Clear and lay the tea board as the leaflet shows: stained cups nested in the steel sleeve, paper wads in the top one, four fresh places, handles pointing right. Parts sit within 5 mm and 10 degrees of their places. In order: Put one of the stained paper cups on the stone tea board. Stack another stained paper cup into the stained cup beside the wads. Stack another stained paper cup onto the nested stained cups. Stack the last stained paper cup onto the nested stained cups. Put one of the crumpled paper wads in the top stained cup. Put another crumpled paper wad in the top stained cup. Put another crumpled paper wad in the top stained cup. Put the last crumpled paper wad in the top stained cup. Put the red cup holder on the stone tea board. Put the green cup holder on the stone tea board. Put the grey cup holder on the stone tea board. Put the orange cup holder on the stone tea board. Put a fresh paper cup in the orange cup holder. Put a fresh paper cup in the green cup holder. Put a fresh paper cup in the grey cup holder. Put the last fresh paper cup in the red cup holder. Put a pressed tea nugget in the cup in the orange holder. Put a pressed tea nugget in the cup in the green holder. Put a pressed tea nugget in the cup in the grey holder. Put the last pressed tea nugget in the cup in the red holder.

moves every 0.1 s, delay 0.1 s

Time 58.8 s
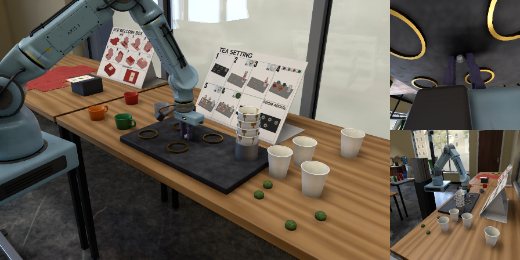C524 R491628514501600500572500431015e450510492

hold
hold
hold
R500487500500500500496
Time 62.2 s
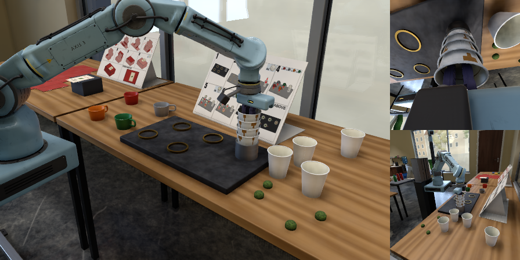C524 R539603482501600500572500430011e463523471

hold
R500500500500500500510
R500500500500500500506
hold
hold
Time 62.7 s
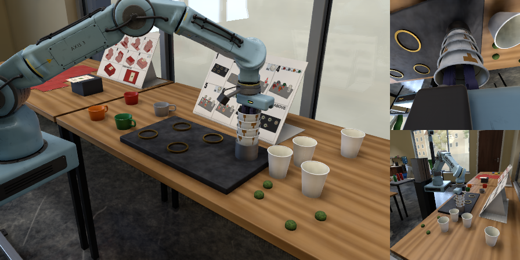C524 R538602483501600500572499430017e463522471

hold
hold
hold
hold
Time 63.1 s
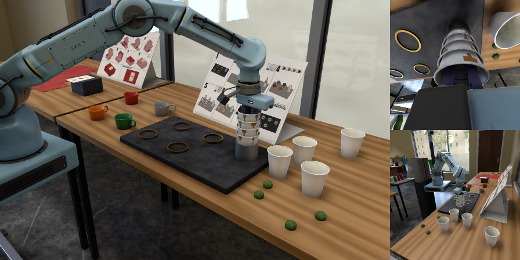C524 R538602483501600500572499430017e463522471

R500486500
R500471500
R499460501
R496459505
